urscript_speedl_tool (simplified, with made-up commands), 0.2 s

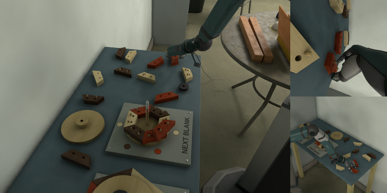R 149 599 986, 12 72 68, -98 0 18, 25, tips 15 19 125, 15 74 126, 7 44 74. Base. Camera 631, -1 66 75, 100 1 0

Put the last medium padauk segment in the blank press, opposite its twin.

speedl(in_tool([0.032, 0.000, 0.036, 0.00, -0.01, -0.03]), a=5)
rq_move(208)
set_thumb([0.000, 0.016, 0.000])
set_index([0.000, -0.021, 0.000])
set_middle([0.000, 0.000, 0.000])
set_base([0.000, 0.000, 0.00])
